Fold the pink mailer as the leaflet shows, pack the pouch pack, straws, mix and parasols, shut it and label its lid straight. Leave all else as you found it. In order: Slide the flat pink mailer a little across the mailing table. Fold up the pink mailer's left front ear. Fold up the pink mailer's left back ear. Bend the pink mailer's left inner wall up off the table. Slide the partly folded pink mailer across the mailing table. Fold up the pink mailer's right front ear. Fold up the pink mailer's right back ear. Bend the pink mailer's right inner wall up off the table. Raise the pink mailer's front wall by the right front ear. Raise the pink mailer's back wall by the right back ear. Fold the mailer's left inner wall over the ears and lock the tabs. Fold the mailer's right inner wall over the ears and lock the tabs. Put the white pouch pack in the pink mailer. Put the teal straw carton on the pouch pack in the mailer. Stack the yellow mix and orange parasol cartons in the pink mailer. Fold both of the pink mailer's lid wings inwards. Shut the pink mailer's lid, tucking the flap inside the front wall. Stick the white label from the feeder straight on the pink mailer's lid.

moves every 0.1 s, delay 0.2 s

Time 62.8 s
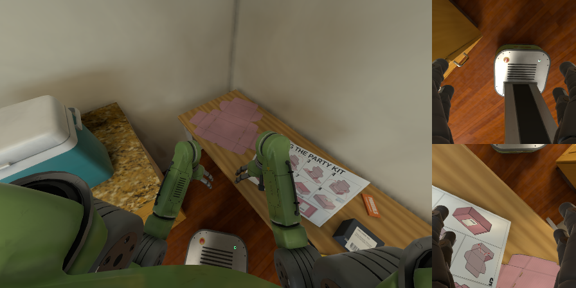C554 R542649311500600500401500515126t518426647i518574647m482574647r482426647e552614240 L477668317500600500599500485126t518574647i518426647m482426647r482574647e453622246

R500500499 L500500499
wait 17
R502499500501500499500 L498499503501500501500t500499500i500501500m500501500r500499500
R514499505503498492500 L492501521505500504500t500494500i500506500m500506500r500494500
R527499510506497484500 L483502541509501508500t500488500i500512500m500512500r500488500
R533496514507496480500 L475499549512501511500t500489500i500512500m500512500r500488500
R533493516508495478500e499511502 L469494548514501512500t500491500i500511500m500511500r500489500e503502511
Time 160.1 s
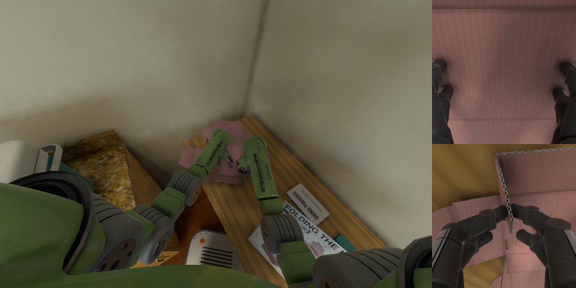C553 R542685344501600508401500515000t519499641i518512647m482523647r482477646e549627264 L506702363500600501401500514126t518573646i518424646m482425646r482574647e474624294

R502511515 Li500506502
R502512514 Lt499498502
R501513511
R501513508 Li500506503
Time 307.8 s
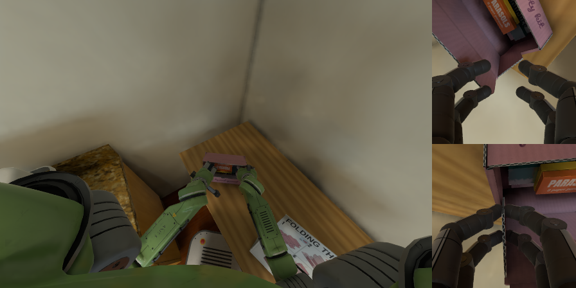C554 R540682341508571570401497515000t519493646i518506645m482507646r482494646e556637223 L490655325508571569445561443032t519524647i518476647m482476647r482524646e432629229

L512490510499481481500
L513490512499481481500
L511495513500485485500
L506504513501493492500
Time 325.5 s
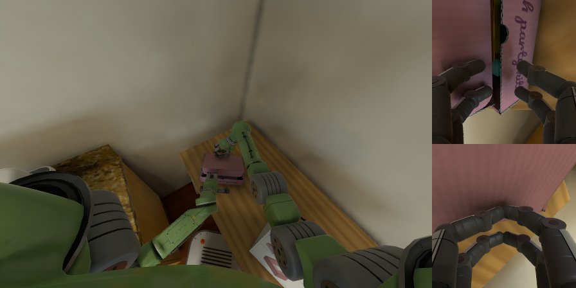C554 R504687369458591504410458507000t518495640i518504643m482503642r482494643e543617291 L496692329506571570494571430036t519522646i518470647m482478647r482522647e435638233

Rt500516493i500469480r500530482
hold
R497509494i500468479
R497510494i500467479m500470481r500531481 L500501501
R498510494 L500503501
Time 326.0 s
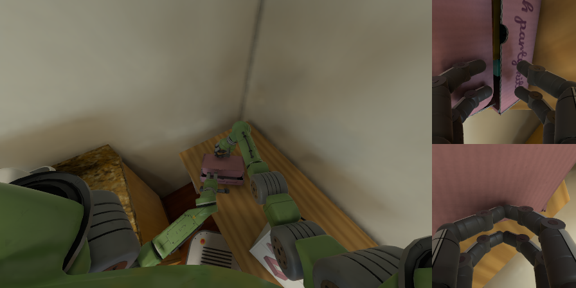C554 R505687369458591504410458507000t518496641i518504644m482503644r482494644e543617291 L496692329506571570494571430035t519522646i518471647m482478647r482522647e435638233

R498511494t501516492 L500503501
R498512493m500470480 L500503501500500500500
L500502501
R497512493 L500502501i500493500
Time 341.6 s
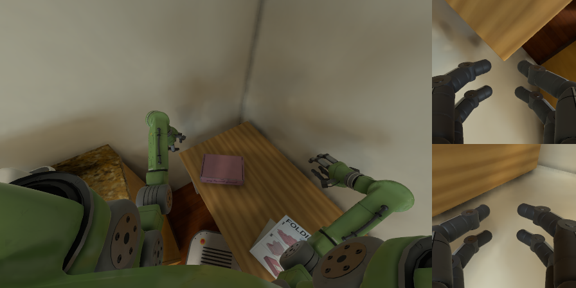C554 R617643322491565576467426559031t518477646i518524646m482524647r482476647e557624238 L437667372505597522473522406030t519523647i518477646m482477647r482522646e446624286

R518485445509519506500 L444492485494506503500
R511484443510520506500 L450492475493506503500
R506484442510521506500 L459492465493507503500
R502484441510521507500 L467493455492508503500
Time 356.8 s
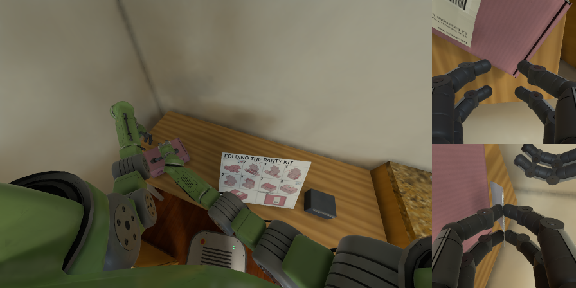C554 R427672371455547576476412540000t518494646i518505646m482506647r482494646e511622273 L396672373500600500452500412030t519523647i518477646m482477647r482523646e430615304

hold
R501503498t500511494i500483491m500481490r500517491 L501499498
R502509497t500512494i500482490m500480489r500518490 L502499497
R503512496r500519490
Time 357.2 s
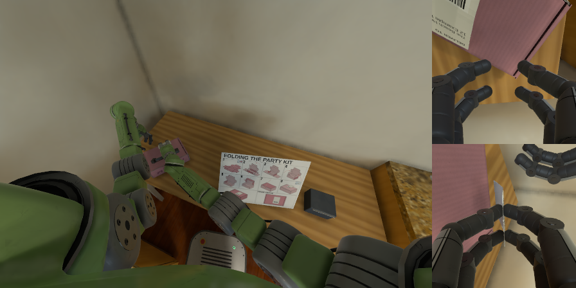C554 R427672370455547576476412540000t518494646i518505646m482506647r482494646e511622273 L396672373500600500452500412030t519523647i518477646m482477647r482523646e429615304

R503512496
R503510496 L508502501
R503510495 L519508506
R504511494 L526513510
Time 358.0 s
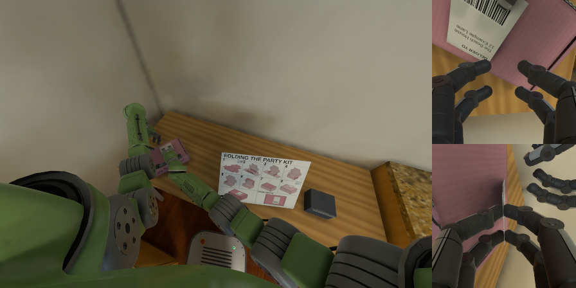C554 R429684367455547576476412540000t518494645i518505646m482506646r482495646e512626271 L408679379500600500452499412030t519523647i518477646m482477647r482523646e435616306

L529516505
L522517502
L511516500
L503512499
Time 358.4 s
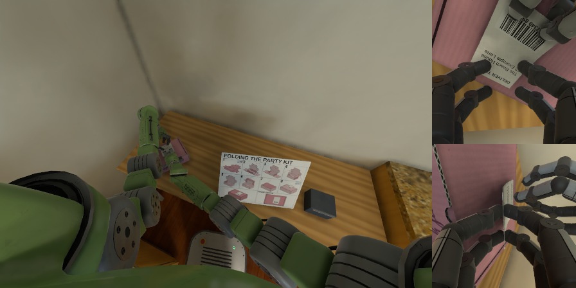C554 R430686366455547576476412540000t518494645i518505646m482506646r482495646e512627271 L419687382500600499452499412030t519523647i518477646m482477647r482523646e440618307

L501509498
L500507498
R500497499 L501507498
L501507497t499501501
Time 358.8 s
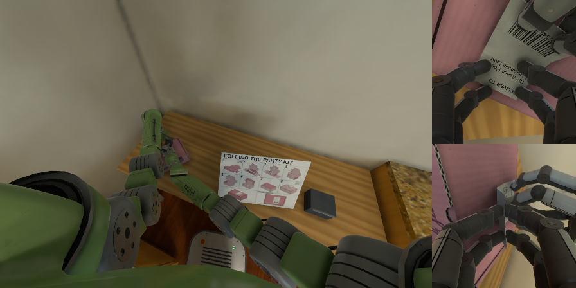C554 R430687366455547576475412541000t518494646i518505646m482506646r482495646e512627271 L420690383500600500452500412029t519522646i518477646m482477647r482523646e440618308

hold
L501506497
Lt499502502
hold
Rt500506497i500491496m500489495r500509496 Lm500499500
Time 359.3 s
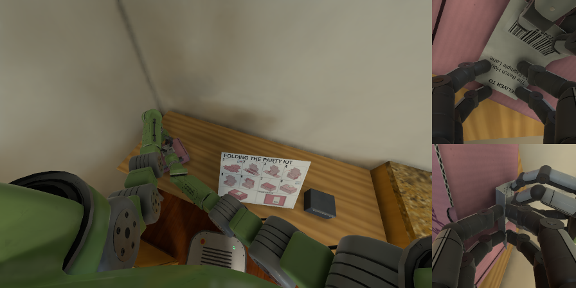C554 R430687367455548576475412541000t518494646i518505646m482506647r482495646e511627272 L420691383500600499452499412029t519522646i518477646m482477646r482523646e440618309

R500496500t500501500i500499500m500499500r500501500
R499496500t500499500i500501500m500501500r500499500 Lt499503502
Rt500499500i500502500m500502500r500499500
Rt500499499i500502499m500502499r500500499 L501505497501501500500m500499501
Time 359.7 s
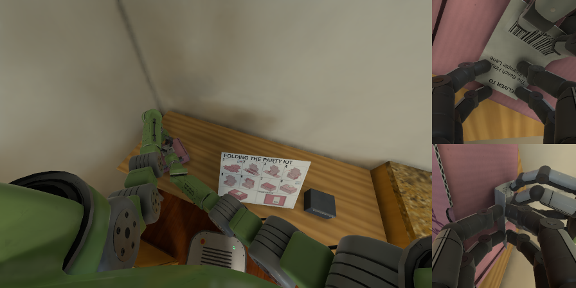C554 R429686367455547576475412540000t518492646i518506647m482507647r482493647e511626272 L420691383500600499452499412029t518522646i518477646m482478646r482523646e440618309

Rt500499499i500503500m500503500r500500499
Rt500494499i500509500m500509500r500495498
R501498498t500493498i500509500r500494497 Lm500497501
Rt500494499r500495497 Lt500502500m500497502r500500501
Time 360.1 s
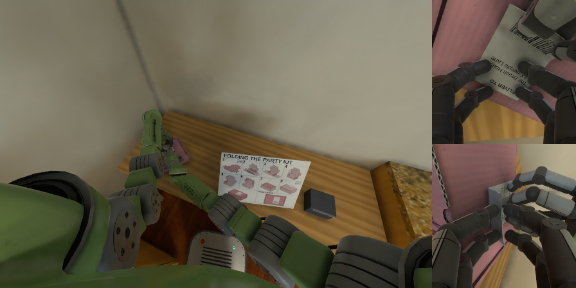C554 R429686367455547576476412540006t518487647i518508646m482509647r482487648e511626272 L420691383500600500452500413030t518523647i518477646m482479646r482523646e440618308

Rt500496499r500498498
Ri500499500m500498499 Lm500496502
Rt500505499i500492498m500491497r500509498 Lt500500499r500501501
Rt500512497i500483494m500482493r500519494 L500504497t500498499
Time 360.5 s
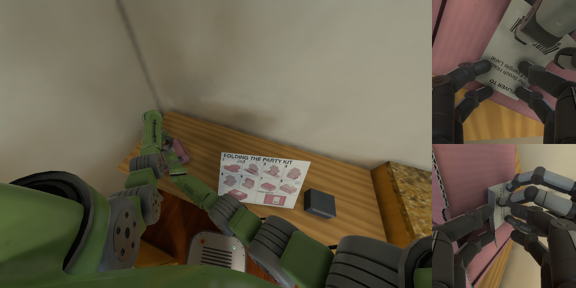C554 R429686367455547576476412540021t518480646i518516646m482516647r482479646e511626272 L420691383500600501452500413032t518525647i518477646m482478646r482522646e440619308

R501499498t500520493i500474487m500474487r500529488 Lm500496502
R503498496 Lm500495502
R504497494t500511496i500492497m500491496r500517493
R504495493t500506498i500499501m500497500r500511496 Lt501499500r500502501
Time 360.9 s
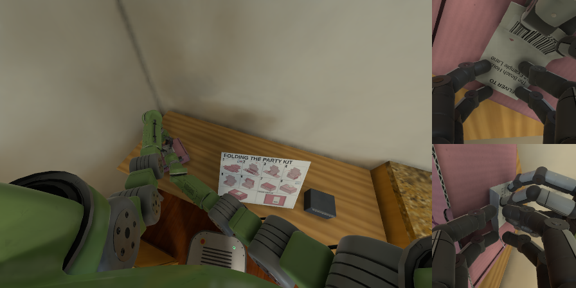C554 R430687366455547576475412541000t518487645i518501641m482501641r482488645e511627272 L420691383500600501451500413030t518524646i518477646m482478646r482522646e440619308

R504495492t500503499i500503502m500501501r500507497
R505496491t500501499i500504502m500502501r500504498
R506496491t500500499i500506502m500504502r500502499
R506498490t500499500m500504502r500500499 Li500499501r500502501
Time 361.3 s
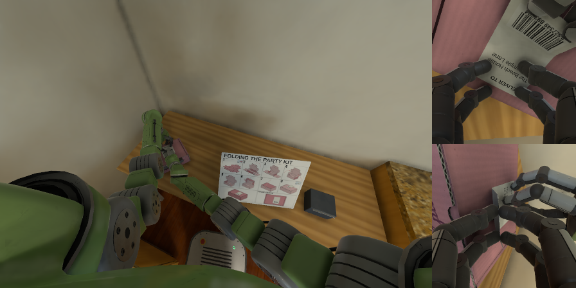C554 R431686365455547576476412540000t518487645i518502643m482502643r482488646e514629269 L420691383500600500451500413030t519523646i518477646m482477647r482523646e440618308

R505498491i500505502m500505502r500500499 Lt499500501
Rt500501500i500504502
R502498497m500503501r500502499
Ri500503501m500503501r500502499 Lm500497500
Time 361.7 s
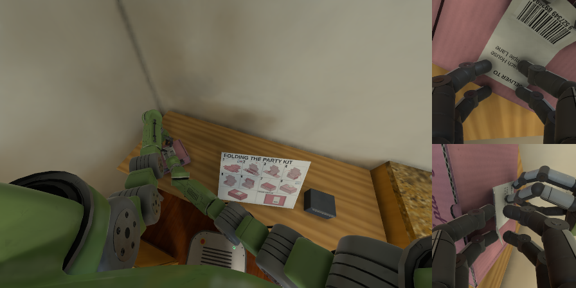C554 R432686362455547576476412540010t519482647i518508645m482507645r482484647e516631267 L420691383500600500451500413029t519523646i518478646m482477647r482523647e440618309

Rt500501499
Ri500501500m500501500r500501499 Li500498501
Rt500501500i500499500m500499500r500500499 L501507497t499501500
Rt500499500i500499500r500499500 Lm500499500
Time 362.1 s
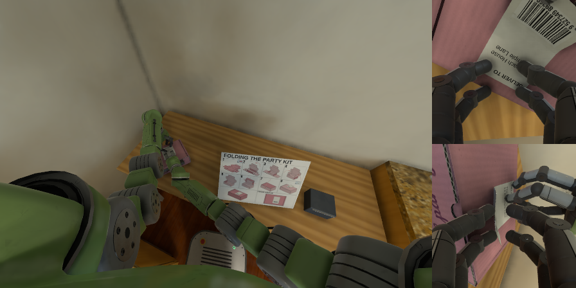C554 R432686362455547576476412540013t519482647i518511646m482510646r482483647e516631267 L420691383500600500452500413028t519522647i518478646m482475647r482523647e439618309

R502500498t500499500i500501500m500501500r500499500 L500508497m500500501
R502500497t500497500i500502500m500502500r500498500 Li500497501m500500501e500507499
R503500496t500498500i500504500m500503500r500498500 Lm500501500
R504499495t500496499i500509500m500510500r500496499 L500508497
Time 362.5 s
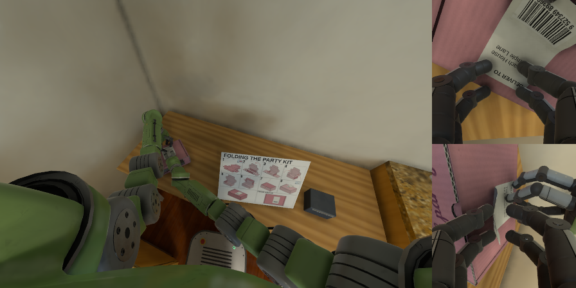C554 R432686362454547576476412540015t519479648i518511646m482510646r482480648e516631267 L419691383500600500451500413028t518523646i518478646m482475647r482524646e439619309

R505499493t500497499i500509500m500510500
R505500492t500499500m500509501r500499499 Lt501500500i500497501
R504500493t500502500i500504501r500501500 Li500496501r500500501
R504500493 Lm500501500
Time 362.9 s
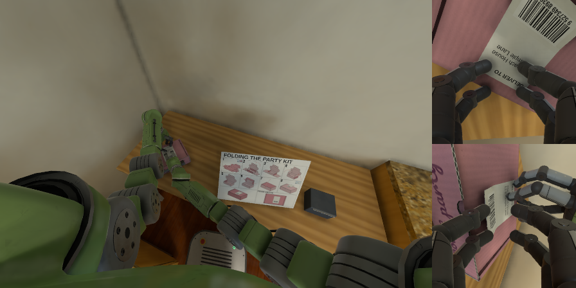C554 R434685360455547576476412540027t519476647i518519646m482518646r482477647e519633264 L419690384499600501452501413029t518523647i518478647m482476646r482524647e439619309

R504500493r500501500 Lm500502500r500500501
R503500494m500501500
Lr500500501
R501500499 Lm500503501r500499501
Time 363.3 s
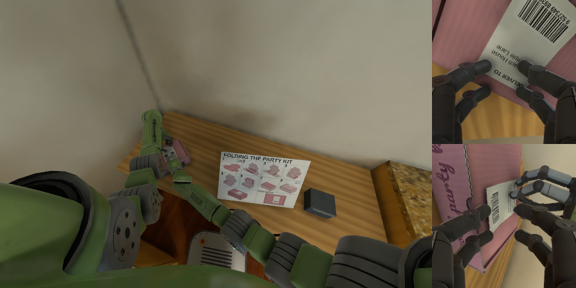C554 R435685357455547576476412540028t519478647i518522647m482521646r482478647e521634262 L419690384499600501452501413030t519523647i518477647m482475646r482524647e439619309

hold
hold
Lm500503500
Lm500503500
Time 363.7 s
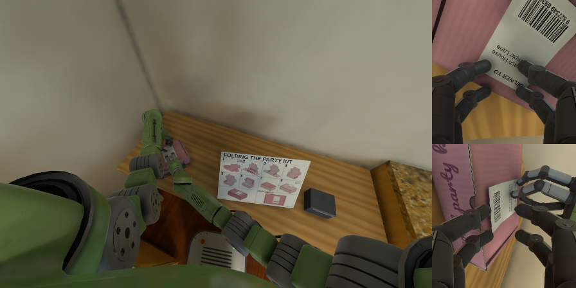C554 R436685356455547576476412540028t519478647i518522647m482522646r482478647e521634262 L419690384499600501452501413031t519523647i518476647m482476647r482524647e439619309

R499500501 Lr500498500
hold
Li500498501m500504500
hold
R500500500 Lr500497500
R502500499t500498500i500502500m500502500r500498500 L500506496m500504499
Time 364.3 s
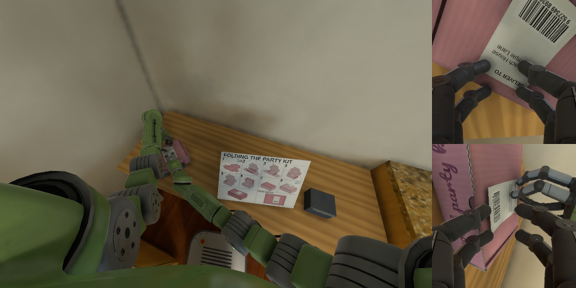C554 R435685357455547576476412540028t519478647i518522647m482522646r482478647e521634262 L419690384499600501451501413031t519523647i518476647m482476647r482524647e439619309

R512497492500502500500t500494500i500506500m500506500r500494500 L500500496i500498500
R524494485500504500500 L501494495i500499500
R533489491 L507490490500502500500m500499500
R538485502 L512490484500504500500i500502500m500498500r500501500
R540483510 L511497484500504500500
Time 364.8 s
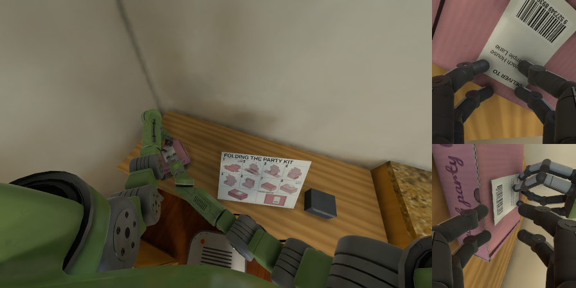C554 R443683352457548577477412541038t519472647i518527647m482527647r482473647e530637254 L420689382500600500451500413032t519523647i518475647m482480646r482521647e441620305

R539483514501501500500 L507502490
R537483516 L502507495
R534485515 L500509498
R522490509 L500508499
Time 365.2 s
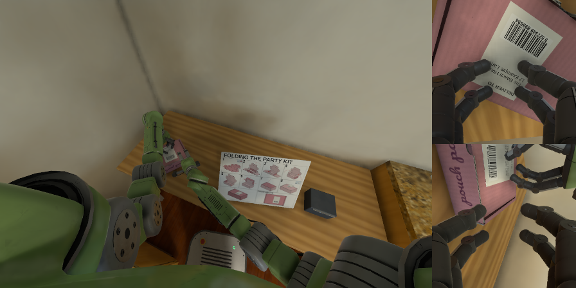C554 R459676358458547577477412541040t519472647i518528647m482528647r482472647e538637252 L423688377500600501447501415031t519523647i518476647m482478646r482522647e442623302

L501505499
R501499499 Lm500498501
L501503498
L501498498
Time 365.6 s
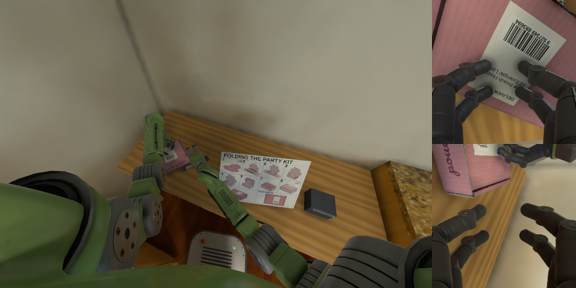C554 R466673361458547578477412541040t519472647i518528647m482528647r482472647e540637252 L423690378500600501448501415030t519523647i518477647m482478646r482523646e442624302

L501493497r500501500
L504490492
L508491485
L510497481
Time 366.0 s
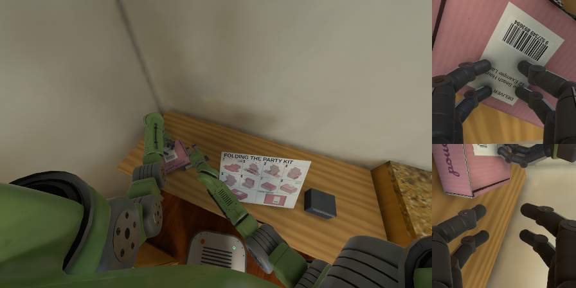C554 R466673361458547578477412541040t519472647i518528647m482528647r482472647e540637251 L424689376500600501448501415030t519523647i518477647m482477647r482523647e443624300

L510502483
L506507490
L502509497
L500508500r500499500
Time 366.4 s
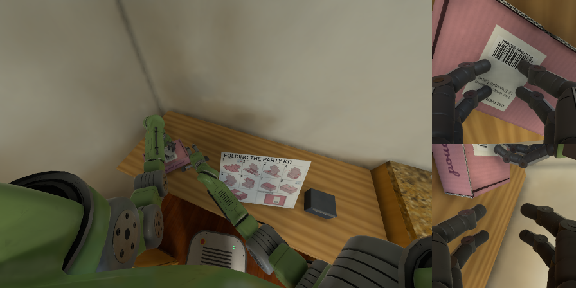C554 R466673361458547578477412541040t519472647i518528647m482528647r482472647e540637252 L427688370500600501447501415030t519523647i518477647m482477647r482523646e445627294

L500504500
L501503498m500499500
L501502498
L501497498
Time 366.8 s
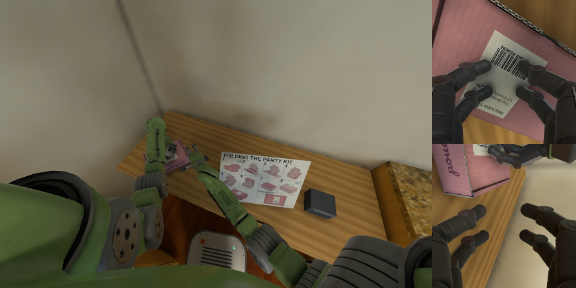C554 R466673361458547578477412541040t519472647i518528647m482528647r482472647e540637252 L427691370500600501448501415030t519523647i518477647m482478646r482523646e445628294

L501492497499500500500m500499501
L502490496
L504491494
L505497492
